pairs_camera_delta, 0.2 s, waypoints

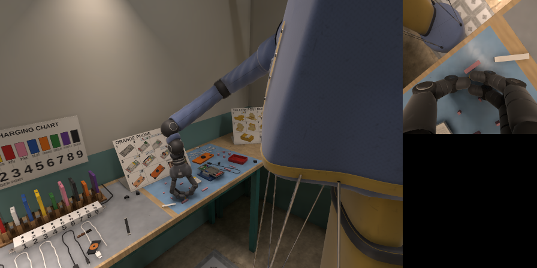R -82 318 1104, 16 97 17, -99 16 -1, 0, tips 0 -10 159, 15 9 161, -15 7 159. Base. Camera 676, -5 -94 -33

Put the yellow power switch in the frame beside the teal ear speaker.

position x=+1 y=-7 z=+2 rotation rx=+2.5 ry=-0.7 rz=+1.5 thumb thumb_x=+0 thumb_y=+2 thumb_z=-1 index index_x=+0 index_y=-3 index_z=-2 middle middle_x=+0 middle_y=+1 middle_z=+0 | base forward=+0 left=+0 turn_left=+0.0
